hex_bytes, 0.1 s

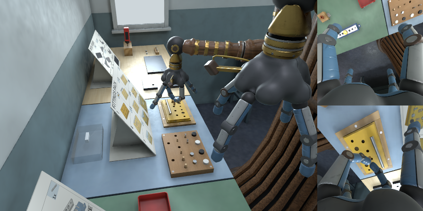R 71 589 927, 0 100 0, -51 0 86, 2, tips 0 -10 163, 129 0 171, 0 11 164, -136 0 166. L 203 309 349, 0 100 1, -52 0 85, 195, tips 0 110 179, 110 0 179, 0 -110 179, -110 0 179. Base. Camera 672, -1 56 83, 100 2 0

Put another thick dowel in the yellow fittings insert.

7CA85A8387FC7F5823FFD8008008008008008008008008008008008007FE8057FF800800800000800800800800800800800800800800800800800800800
